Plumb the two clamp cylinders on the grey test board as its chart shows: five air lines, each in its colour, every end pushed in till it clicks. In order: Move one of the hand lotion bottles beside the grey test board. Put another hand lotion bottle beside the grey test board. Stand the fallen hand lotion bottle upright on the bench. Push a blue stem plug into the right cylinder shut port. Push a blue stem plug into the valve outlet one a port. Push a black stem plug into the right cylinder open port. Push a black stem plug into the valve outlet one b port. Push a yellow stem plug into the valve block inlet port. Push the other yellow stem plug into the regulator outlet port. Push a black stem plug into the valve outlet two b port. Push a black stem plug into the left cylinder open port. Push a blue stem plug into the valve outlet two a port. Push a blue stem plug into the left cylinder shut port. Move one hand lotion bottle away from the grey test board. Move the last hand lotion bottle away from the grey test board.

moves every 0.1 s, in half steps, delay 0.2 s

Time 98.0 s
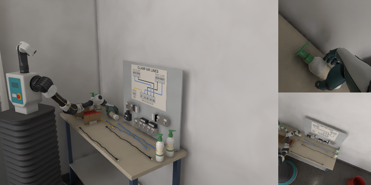C515 R432694773524597491582485555066t515506625i521588626m504587626r487588622l472590609e351653702

hold
Rt500503500i500496500m500495500r500495500l500496500
hold
Rt500503500i500496500m500495500r500495500l500496500
Rt500503500i500496500m500495500r500495500l500496500
Rt500503500i500496500m500494500r500495500l500495500
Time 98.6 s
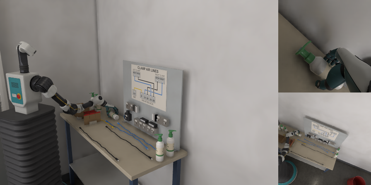C515 R432694773524597491582485555060t515508625i521584626m504583626r487583622l472585609e351653701

Rt500503500i500496500m500494500r500495500l500496500
Rt500504500i500495500m500499500r500495500l500496500
Rt500504500i500495500r500495500l500496500
Rt500504500i500494500r500495500l500496500
Rt500504500i500494500r501500500l500496500
